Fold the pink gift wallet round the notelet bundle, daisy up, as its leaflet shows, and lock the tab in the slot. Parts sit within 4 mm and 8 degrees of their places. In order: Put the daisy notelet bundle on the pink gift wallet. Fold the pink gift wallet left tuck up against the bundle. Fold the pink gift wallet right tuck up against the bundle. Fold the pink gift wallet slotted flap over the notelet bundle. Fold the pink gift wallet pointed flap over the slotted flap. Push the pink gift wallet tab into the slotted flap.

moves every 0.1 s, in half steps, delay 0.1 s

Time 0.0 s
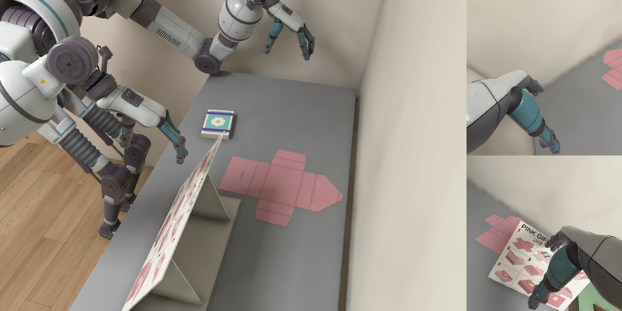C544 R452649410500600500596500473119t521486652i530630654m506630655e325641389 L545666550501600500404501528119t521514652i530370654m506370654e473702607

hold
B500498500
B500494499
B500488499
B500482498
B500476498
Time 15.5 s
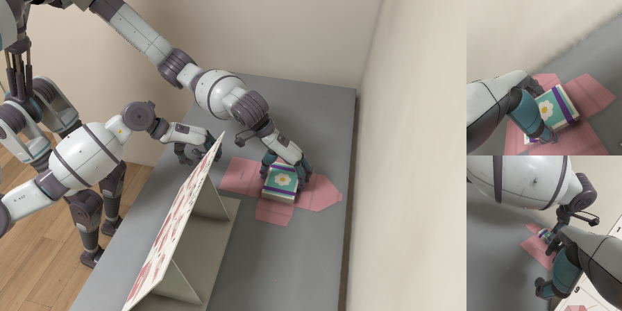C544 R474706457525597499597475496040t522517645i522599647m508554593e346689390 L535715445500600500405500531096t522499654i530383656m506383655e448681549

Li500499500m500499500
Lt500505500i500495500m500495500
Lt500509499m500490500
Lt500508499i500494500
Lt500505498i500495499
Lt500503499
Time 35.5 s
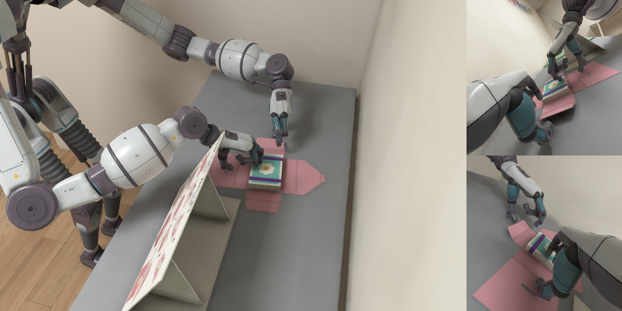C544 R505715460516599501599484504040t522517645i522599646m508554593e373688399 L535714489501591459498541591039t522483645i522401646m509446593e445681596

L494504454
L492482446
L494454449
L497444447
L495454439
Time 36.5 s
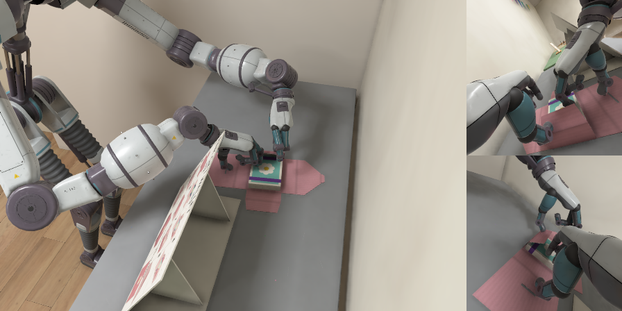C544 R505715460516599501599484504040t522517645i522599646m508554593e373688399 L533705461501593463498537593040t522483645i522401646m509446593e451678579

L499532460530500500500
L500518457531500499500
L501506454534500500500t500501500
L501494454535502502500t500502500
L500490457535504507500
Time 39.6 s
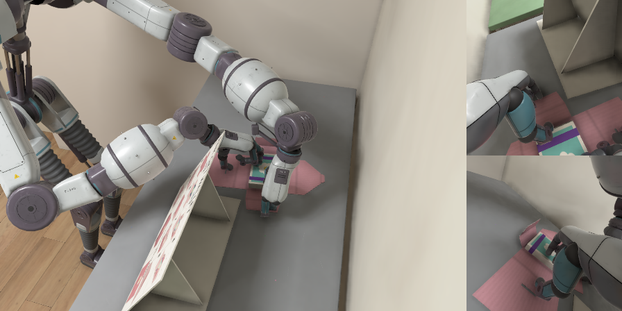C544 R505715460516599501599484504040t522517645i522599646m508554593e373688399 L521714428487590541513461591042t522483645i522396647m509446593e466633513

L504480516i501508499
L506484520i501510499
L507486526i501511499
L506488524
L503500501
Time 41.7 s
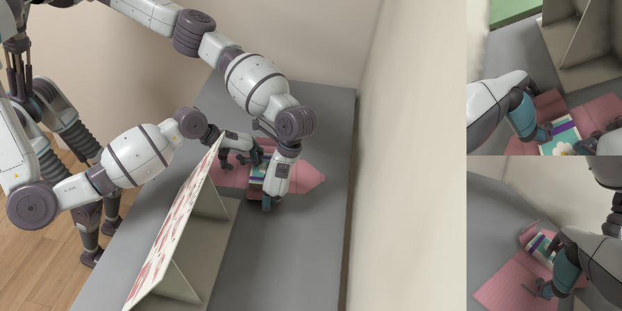C544 R505715460516599501599484505040t522517645i522599646m508554593e373688399 L523712433487590541512460591040t522483645i522400646m509446593e469633519

L522456559
L527476565
Ri499499500 L530496566i499501501
L526510559
R501508497 L520518548
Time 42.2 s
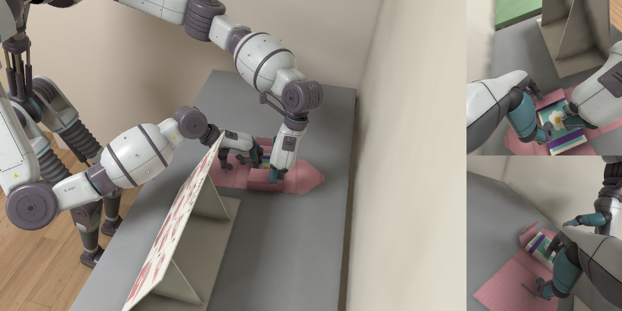C544 R505715460516599501599484505040t522517645i522599647m508554593e373688399 L528705449487590541512460591039t522483645i522400647m509446593e476630537

R502490495498504505500 L515522537i500501500
R502472487497510504500 L511524530
R505470461495520498500 L507516517
R503488440493526495500i500500499e487500493
R499516451495520496500
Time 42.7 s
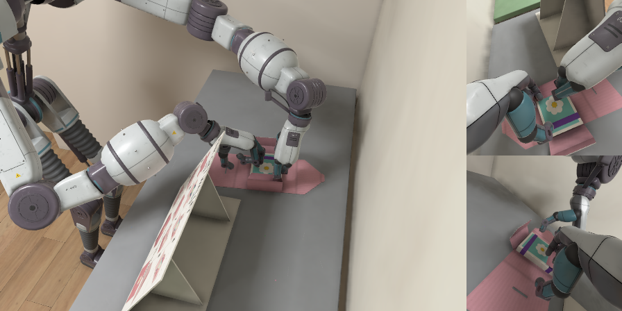C544 R505711454516599497599484495040t522517645i522599647m508554593e374687399 L531709457487590541512461591039t522483645i522402647m509446593e477633544

R499530476497510499500i500501500 L500498500500500500500
R500526496498504501500 L503486510492498502500i500499499e507494530
L506474520485496501500
R498512501 L512472528478494496500i500499500
L514480527476490488500
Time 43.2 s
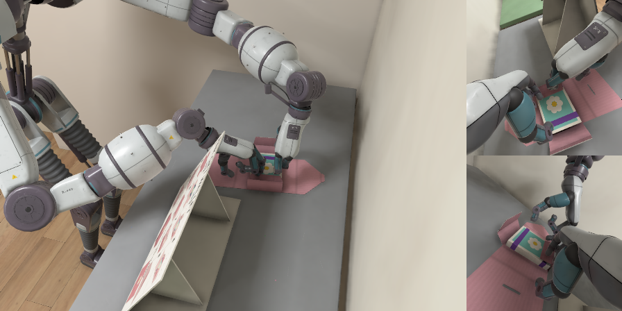C544 R506713449518598494598482488039t522517645i522598646m508554593e372689400 L532705459486593534510467594039t522483645i522401646m509446593e478632550

L518484527476488483500
Ri500501501 L516488523475488482500
L515492528474490484500
L511494535471494488500
L510496540467496492500
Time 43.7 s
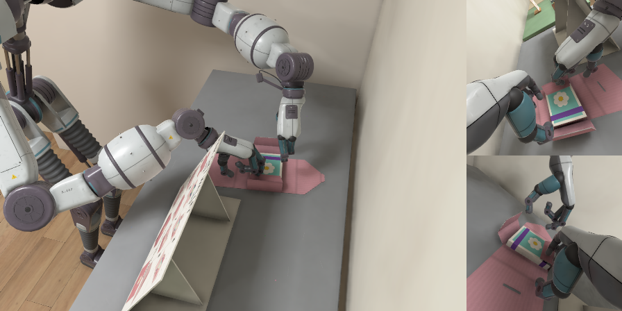C544 R505713449518598494598481488040t522517645i522599646m508554593e371689400 L536701465499599511498489599039t522483645i522400647m509446593e477636575

L505498545466498495500e472532589
L503498546465500498500e469534584
L502500546464500501500
L501504545468500503500
L501502540471502504500
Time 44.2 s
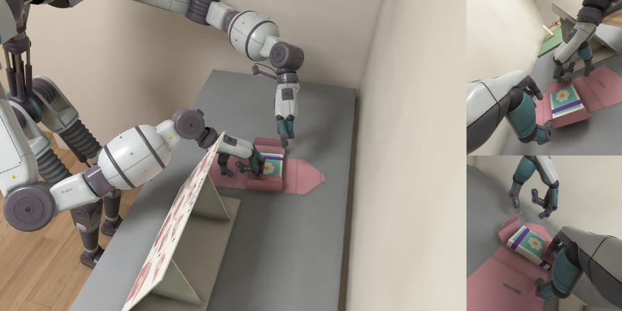C544 R505713449518598494597481488040t522517645i522599646m508554593e371689400 L537700476502598481497519598039t522483645i522400647m509446593e470645598

L500504527479502502500
L500506513489500501500
Ri500501502
hold
hold
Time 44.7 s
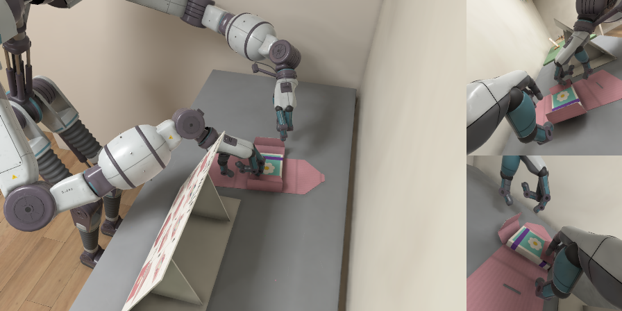C544 R505713449518598494597481488040t522517645i522599647m508554593e371689400 L537700480502595469497531595039t522483645i522400647m509446593e464652605

Ri500502501
hold
Lt500507502i500491500m499498505
Ri500502500 Lt501527504i502471498m498484528
Lt501547496i505459493m497443545
Lt500548486i507459489m498412534
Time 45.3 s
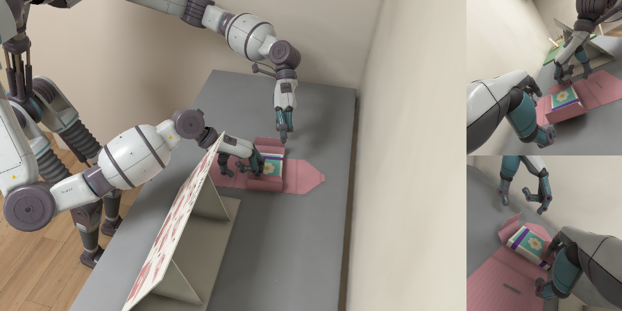C544 R505713449518598494597481488040t522517645i522599647m508554593e371689400 L536700480501595469497531595071t523501649i523381646m507438613e464652605

Lt499534481i506468485m499420510
hold
Lm500478492
Lt501502497m500489495
L501506497498502501500t500498501i500501502m500497501
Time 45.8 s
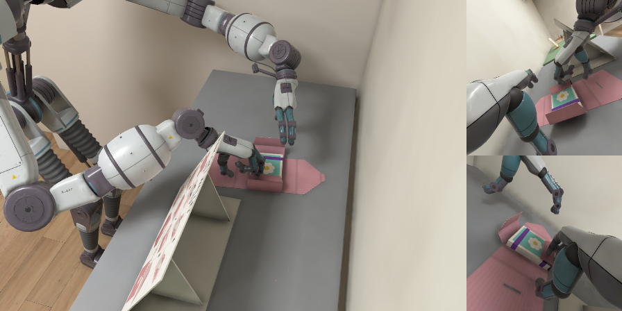C544 R505713449518598494597481488040t522517645i522599646m508554593e371689400 L536700480501595469497531595119t521544630i530341630m505344633e464652605

L501522481490512507500t500494505i500505506m500505506
L502542465485520515500t500492509i500508509
L505550450488518520500t500496505i500505505m500505505
L510544445493512522500t500496504i500506505m500505504
L516532444499506523500t500497502i500503501m500501500
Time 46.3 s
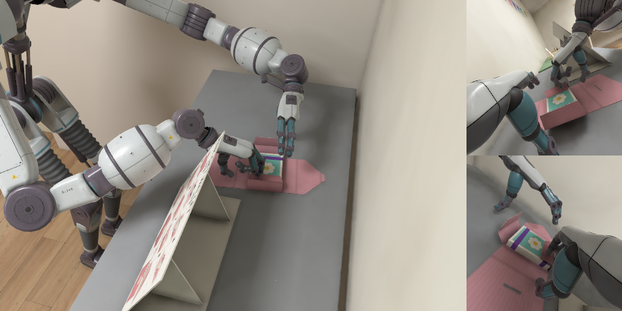C544 R505713449518598494597481488040t522517645i522599646m508554593e371689400 L536707472487591461504540592119t521537638i530347638m505348639e464658592

L519524450504502525500t500492504i500507503m500503500
L513510455509500522500t500500501i500501501m500501501e524470416
L505506461515502517500t500500501m500500501
Ri499502501 L499502467522504507500t500501499i500499500m501500500
L492508468528508501500t500498501i500503501m500502501
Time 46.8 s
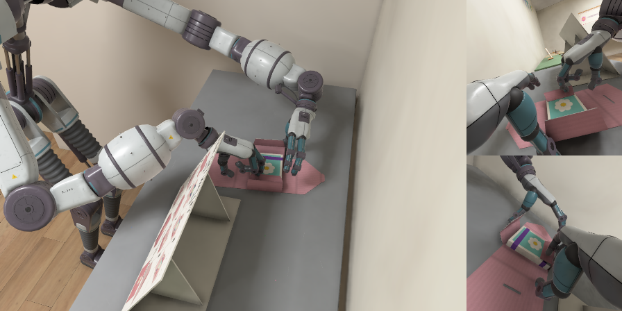C544 R505713449518598494598481488040t522517645i522599646m508554593e371689400 L538711461468589467500534594119t522533641i530351640m505350641e470654567

L492510472530510498500t500497501i500504502m500503502
L492510475529510496500t500503498i500499500m500500501
L493514483529508496500t500503498
L494514488527508495500
L495510491519506497500
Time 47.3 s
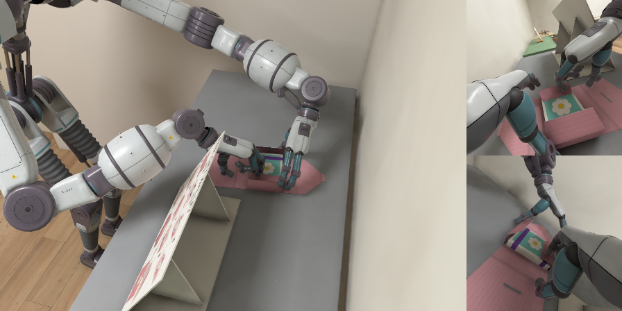C544 R505713449518598494597481488040t522517645i522599646m508554593e371689400 L536714456468595494508509599119t521533640i530352641m506351642e473645553

Lt501501499
hold
Lt501500500
Lt502500500
hold
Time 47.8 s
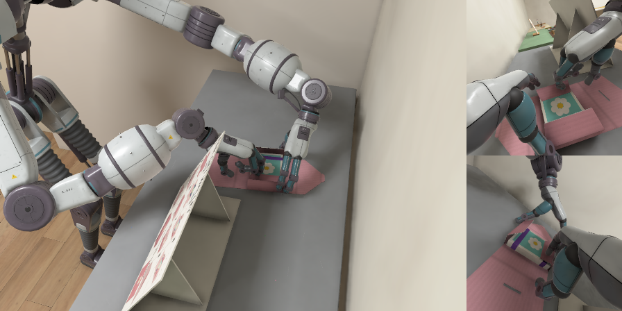C544 R505713449518598494597481488040t522517645i522599646m508554593e371689400 L535715456469595500510503599119t520534640i530352641m506351642e474643549

Lt501500500
R502508499 Lt501498501i500502502m500502502
R501492497 L502502499502500504500t501494503i500505504m500505504
R495474498 L503500496503500505500t500499501i500508506m500508506
R463470506 L503498496503500505500t500502499i500510507m500510507
R423478517500502500500i500499500e452504482 L501498497503502505500t500501500i500504503m500504503
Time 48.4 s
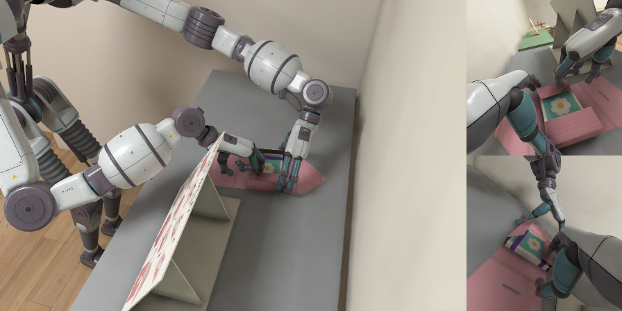C544 R505711449517598494598482488041t522517645i522601647m508554593e372688399 L536715455467594501510502600119t522531642i529356645m506356646e474642547

R407492530499508494500e433522497 L499500498503502505500t500496502i500500499m500498498
R414498538497518486500i500498499e431536520 L499498498505500504500t500492504i500501499m500498497
R430506543497524481500 L500502500504500503500t500490504i500504500m500500498
R446504544495528478500 Li500504501
R451502544495528478500 Lt500492503i500505503m500504502
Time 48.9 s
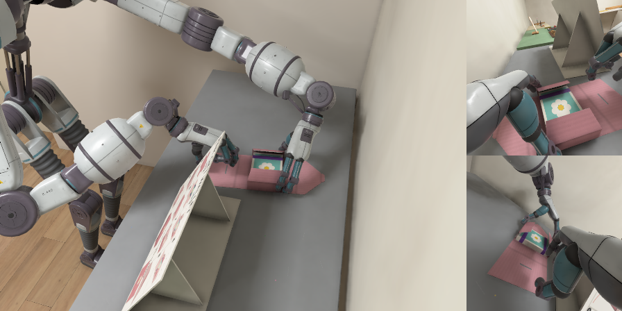C544 R485708456526596491594473477040t522517645i522599646m508554593e356695401 L535715455463593504510500599119t522526644i530362647m506359647e473640540

R450506542495526478500
R457516529497516486500e457526538 L495500503500506500500i500504502
R466526518497506495500e469512514 L489502506501510502500t499496502i500505502m500502502
R483520507 L488502506501514502500m500503502
L484502508500518500500t500496502i500506503
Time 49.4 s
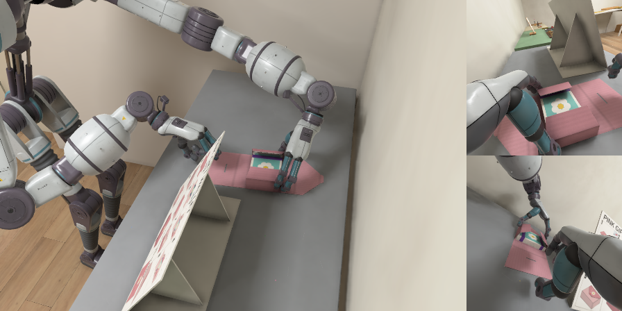C544 R474710464537591484583459463040t522517645i522599646m508554593e345703412 L535714456463593505514500599119t521519647i530365649m506363649e473640539

L481502512500520500500t500496501i500508503m500503501
L481504512500518500500t500496501m500503501
L487504509500514500500t500496501i500510503m500503501
L489504506501508502500
L495504503501504502500m500501501
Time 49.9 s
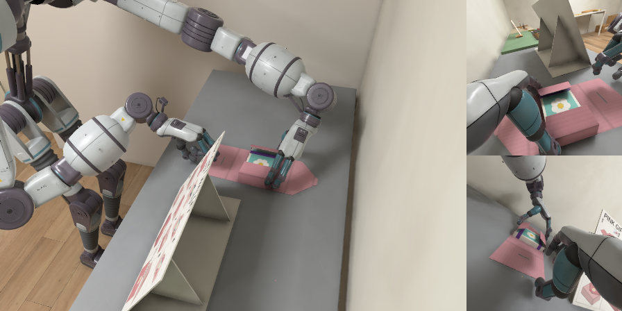C544 R473712465537591483583459463040t522517645i522599646m508554593e344704413 L531714458465593511529500596119t522518648i530364650m506368651e473639538

hold
hold
R504512495
R509522491
R505522493
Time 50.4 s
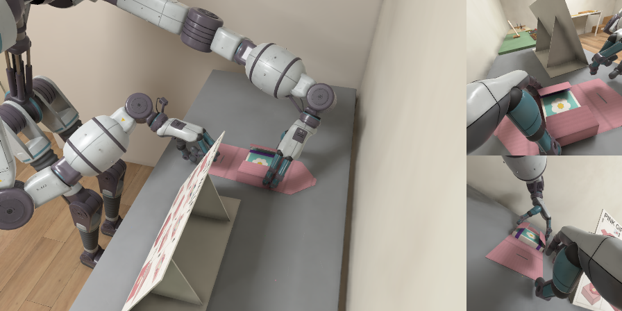C544 R474712464537591483583459463040t522517645i522599646m508554593e344704413 L530714459464593511530500595119t522518648i530365650m506368652e473639537

R503516496
hold
R500506500
hold
hold
R512504498
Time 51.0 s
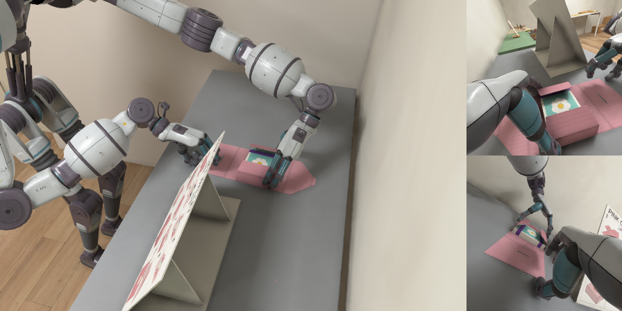C544 R474715463537591483584460463038t522518645i522599646m508554593e343704413 L530714459464593512531500595119t522518648i530365650m506368652e473639537

R521504496500502500500t500498500
R522504495t500498500
R520504494
R513500495t500498501
R509498495e503496494
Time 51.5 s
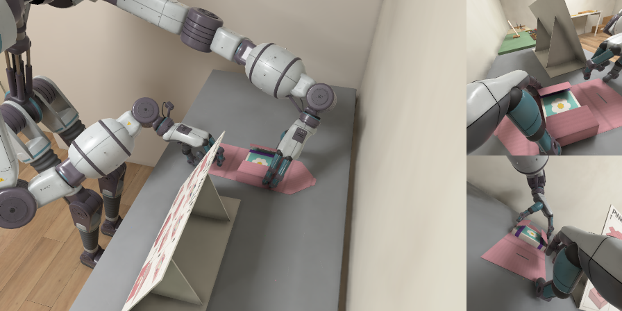C544 R478715463536592483584460462040t521516645i522599646m508554593e346704414 L530714459464593512531500595119t522518648i530365650m506369652e473639537

R505494497t501501500e503496494 L500504500
R505488497e504496495
R506480499t501503499e508498498
R508470498e512498498 Lt499497501i500510504
R514464497t502504499e521496498
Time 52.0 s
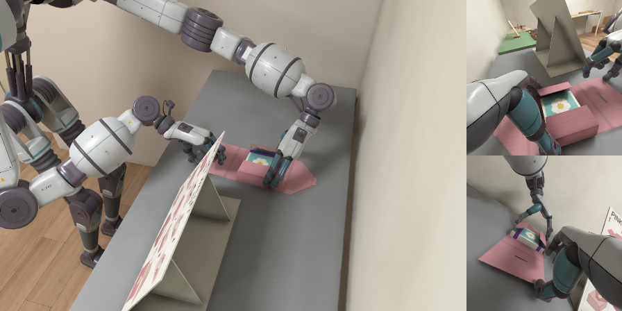C544 R479713462536592483583460462043t521514646i522599646m508554593e348703413 L530714459464593511530500595119t521518648i529365650m506369652e473639537

R520456494t502505499e528494497 L498504501t500496501i500511504m500502501
R527452491e535492498
R533456490t502506499e538492499 Lt501494502m501502501
R538462487t502505499e538492499
R536474488t502504499e533494499
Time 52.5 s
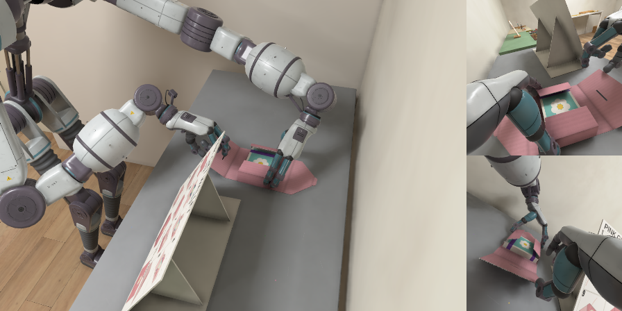C544 R483701461536592483584460462040t521516645i522599646m508554593e355701412 L530714459464593511530500595119t520518648i529365651m505369653e473639537

R527488491 Lt502496501i501508503
R515498494 Lt502497501i501507503m501501501
Rt503499500 Lt502498500m501500500
R505504497t503498500 Lt501499500i501506502
Rt503497501 Lt501500500i501505502m501499500
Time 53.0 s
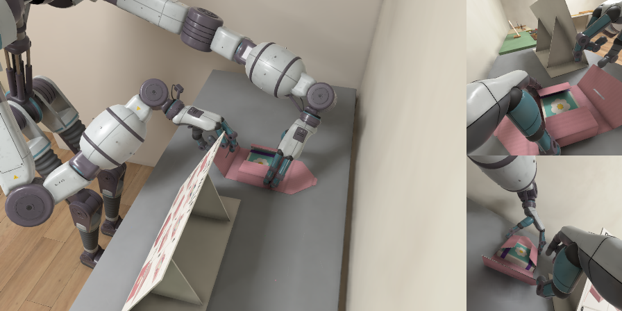C544 R488697459536592483584460462036t521520644i522599646m508554593e361700412 L530714459464593511530500595119t520518649i529365651m505369653e473639537

Lm501498500
Rt502498501 Lt501498500i500506502m501499500
Li500505502
Rt502500501 Lt501499501
R501504502 Lt501499501i500504501
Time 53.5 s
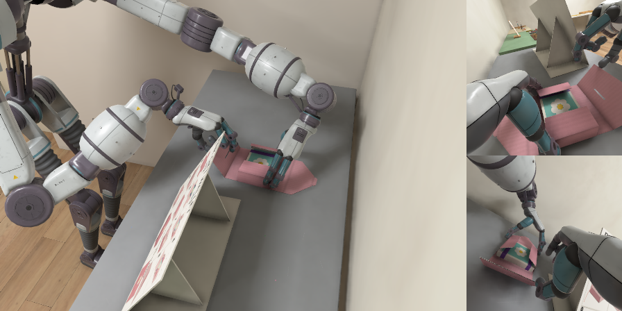C544 R488697459536592483584460462040t522517645i522599646m508554593e361700412 L530714459464593511530500595119t520519648i529365651m505368653e473639537

R482500509501500497500 L498504501500502500500t500499500i500502500m501500500
R459500517 Lt500499500i500499500m500499500
R443520521497500495500e446510496 Lt499500499
R441546522496500493500t499500500 Lt499501499i499500500m500498499
R456566516495500491500 Lt499502499i500499499m500498499
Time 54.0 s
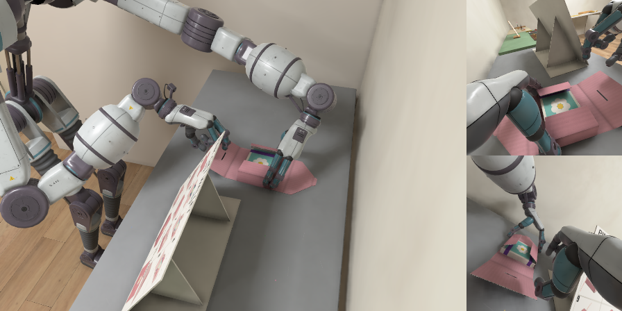C544 R481698462538591483583459462040t524516645i522599646m508554593e354702412 L530714459464593511530500595119t521520648i530362650m505368653e473639538

R476568510496498493500 Lt500504498i500495497m500496498
R488550504497500495500e467502497 Lt502507496i500488492m500490494
R496526500t499500500 Lt503512492i500489490m501486490
Lt503512492i500494493m501489492
Lt499506496i500499498m501494496
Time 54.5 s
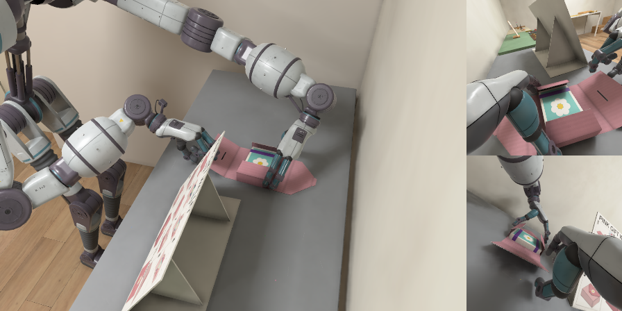C544 R474711464543588481580453464040t522516645i522599646m508554593e342703412 L530715459464593511531500595119t522528643i529353643m505358646e473640538

Li500501502m500499500
Lt499499500i501500500m500499500
Lt500498502i500501500m500501500
Lt500497502i500502500
L498502501
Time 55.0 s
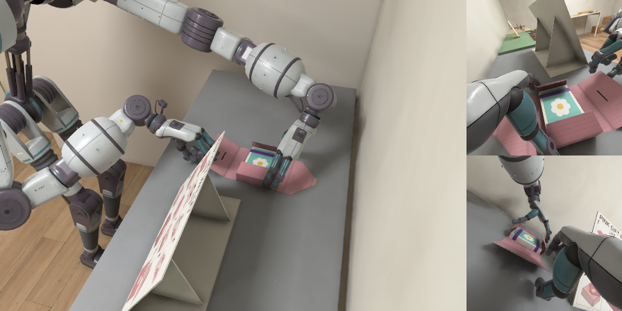C544 R474711464543588481580453463040t522516645i522599646m508554593e342703412 L530715459464593511531500595119t522535639i530352641m506352643e473639537

Lt499498501i500502501m500501501
Lt500497502i500503502m500502502
Lt500495503i500504503m500503502
Lt500494503
Li500504502m500503501
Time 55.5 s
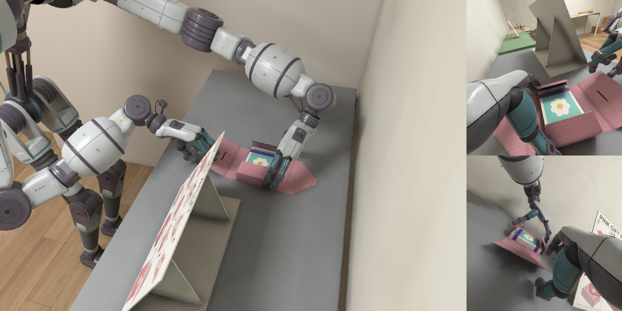C544 R474711464543588481580453463040t522517645i522599646m508554593e342703412 L530715459464593511531500595119t522530642i530355643m506355644e473640538

Lt500498500i500502501m500502501
Lt500501499m500501501
Lm500500501
R514502497 Lt500501500
R537506492500502500500 Lt500499501m500500499
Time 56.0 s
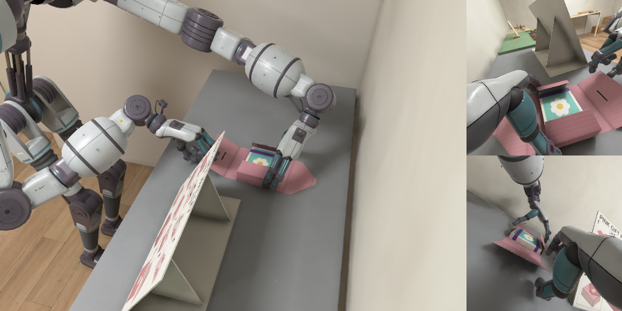C544 R474711464543588481580453463040t522516645i522599646m508554593e342703412 L530715459464593511531500595119t522528643i530357644m506357646e473640538

R552492487 Li500499500m500499499
R553468484 L500502500t498500500i500499499m500499498
R553442481498500496500e556486491 Lt500501499i500498498m500498498
R554428479497500495500e562482488 Lt500502499i500498498m500498498
R561432475496500493500e561482491 L499500498t499502499m500498499
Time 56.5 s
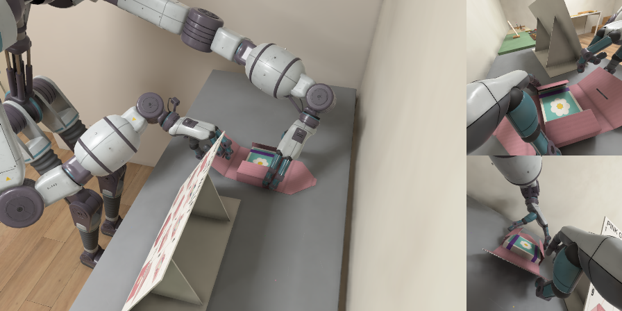C544 R486705461543588480580452463040t522516645i522599646m508554593e353702413 L530715459464593511531500595119t521528643i530356643m506356644e473640538

R572448474497500490500e556484496 Lt500501499
R576470472496500488500t500501499e548484497 Lt500501500
R572486474494500489500e538486499 Lt501501500
R554498479495500491500e525490500 Lt501501500
R530500489t501500500
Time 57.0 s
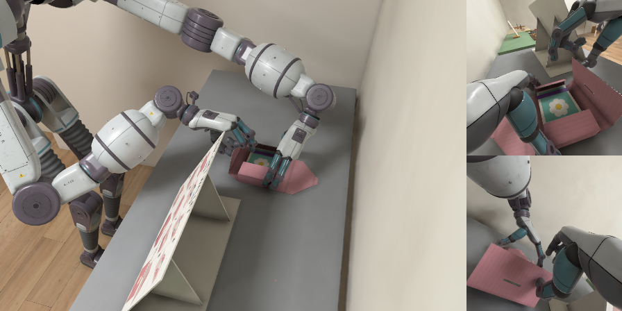C544 R505693454550584476576445465039t522517645i522599646m508554593e367698412 L530715459464593511531500595119t521530642i530354642m506354643e473640538

R509502495 Lt500500499
R502500499
Lt500499500
hold
Lt501498501
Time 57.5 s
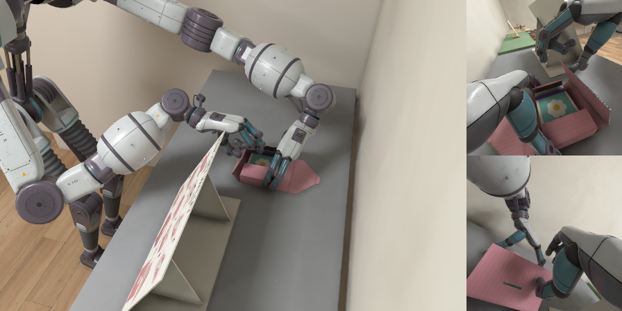C544 R509693452551582476574443465039t522517645i522599646m508554593e369697412 L530715459464593511531500595119t521530642i530354642m506354643e473640538

hold
Lt501498501
Lt500498501
Rt500500501 Lt500498501
Lt500498501
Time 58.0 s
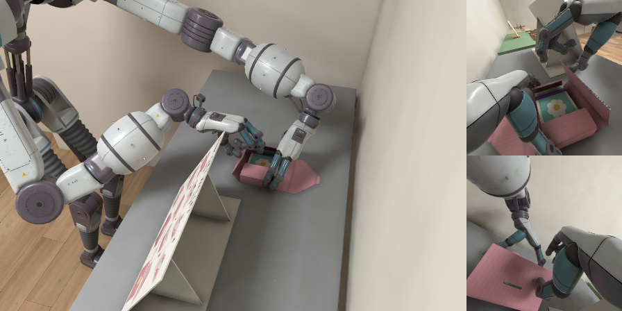C544 R509693452552582476574443465039t522517645i522599646m508554593e369697412 L530715459464593511531500595119t522529643i530354642m506354643e473640538

Lt500498501
hold
Lt501498501
hold
Lt501498501
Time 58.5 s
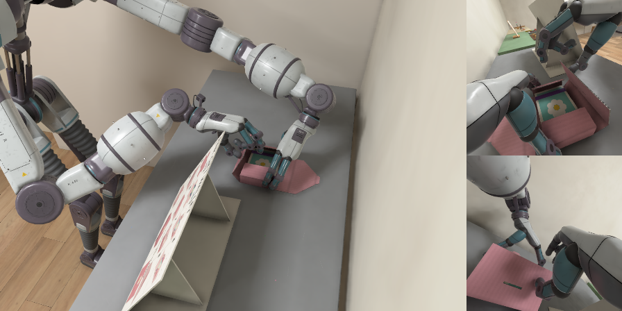C544 R509693452552582476574443465040t522517646i522599646m508554593e369697412 L530715459464593511531500595119t522527643i530354642m506354643e473640538

Rt500500499
hold
Rt500501499 L504500500500498500500
Rt500501500 L511500499500494500500
L513500500500494500500
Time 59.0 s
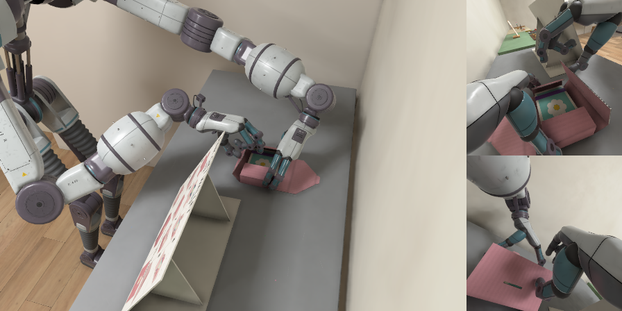C544 R509693452552582476574443465040t522517645i522599646m508554593e369697412 L530715459464593511530500595119t522526644i530354642m506354643e473639537

L511500499500494500500t500499500
L506500499
hold
Lt499500500
hold
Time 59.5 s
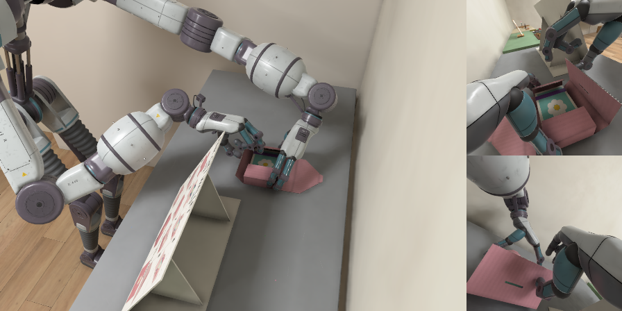C544 R509693452552582476574443465039t522517645i522599646m508554593e369697412 L532715459464593510526500596119t523525644i530354642m506354643e473639536

hold
R498500501499500498500t500499500 L496500502501502502500t500501499i500499498m500498498
R496500502 L493500504500504504500
R494500501 L490502503502508508500i500498499
R494500501499498498500t501500500 L488502502503508510500i500499500
R493500499 L486500498504508507500
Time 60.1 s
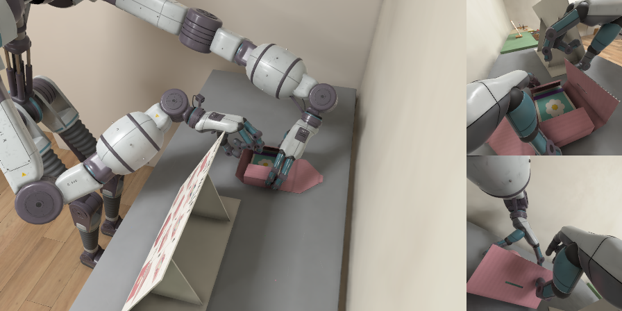C544 R508693453552582475574442466040t522516645i522599646m508554593e368698412 L531715460461592511529501596119t522526643i530352640m506353641e472637531

R494500501 L488500502505506504500t500499500e486484451
R495498503 L492498502t500498501e491490471
R497500504 L496500505501502502500e495496487
R499500503499500498500 Lt500498501
Lt501498501
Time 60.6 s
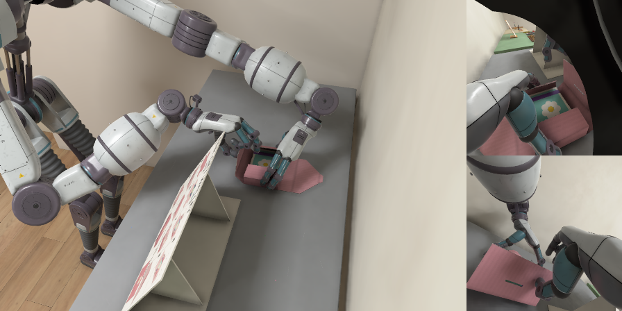C544 R507693453553581476574442466040t522516645i522599646m508554593e366698411 L528715460458590514533501594119t522525643i530352640m506353641e469633519

hold
hold
Rt499501500
hold
Lt501497502i500501501m500501501
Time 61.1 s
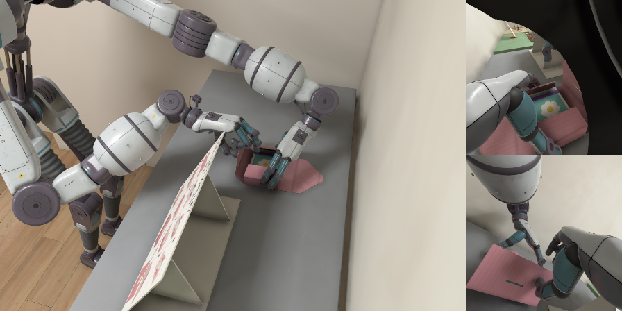C544 R507693453554581475574441467040t522517645i522599646m508554593e366698412 L528715460458590514533501594119t522524644i530352640m506353641e469633519

Lt500503498i500497497m500496497e504504512
Lt500507492i500491492m500491494e507508521
Rt500500501 Lt500509491i500489491m500490493
R500500500 Lt503507493i500493494m500493495
Li500498498
